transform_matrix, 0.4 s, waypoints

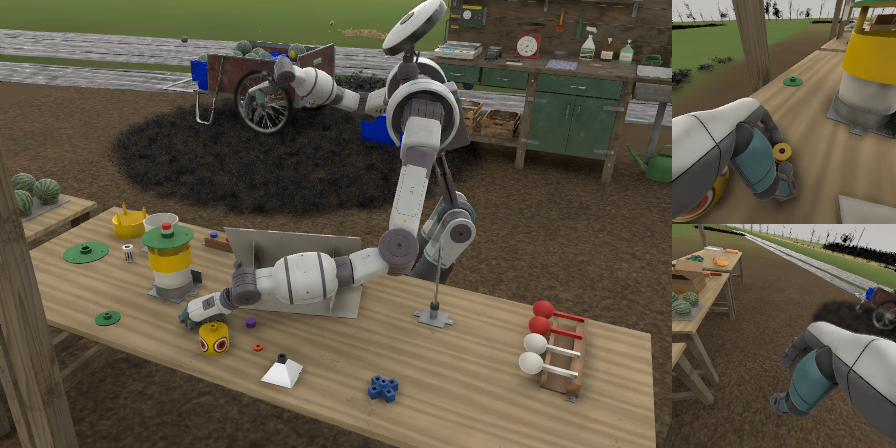R 746 -421 341, 26 27 -93, 70 -71 -1, 50, tips 21 23 153, 30 93 154, 6 93 154. L 699 640 0, 19 -45 -87, -91 -41 1, 23, tips 24 -28 133, 25 -88 135, 9 -54 93. Base. Camera 203 2086 1085, 6 -89 -45, -100 -7 1
right matrix: 0.665 0.700 0.261 0.746 0.647 -0.714 0.266 -0.421 0.372 -0.008 -0.928 0.341; gripper: 0.050; thumb: 0.021 0.023 0.153; index: 0.030 0.093 0.154; middle: 0.006 0.093 0.154
left matrix: 0.358 -0.913 0.194 0.699 -0.794 -0.407 -0.452 0.640 0.492 0.007 -0.871 0.000; gripper: 0.023; thumb: 0.024 -0.028 0.133; index: 0.025 -0.088 0.135; middle: 0.009 -0.054 0.093
base: 0.000 0.000 0.000

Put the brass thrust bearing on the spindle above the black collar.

right matrix: 0.665 0.700 0.261 0.746 0.648 -0.714 0.265 -0.421 0.372 -0.007 -0.928 0.342; index: 0.030 0.094 0.154; middle: 0.006 0.094 0.154
left matrix: 0.358 -0.913 0.194 0.699 -0.794 -0.407 -0.452 0.640 0.492 0.008 -0.871 0.000; gripper: 0.015; thumb: 0.024 -0.033 0.133; index: 0.026 -0.083 0.135
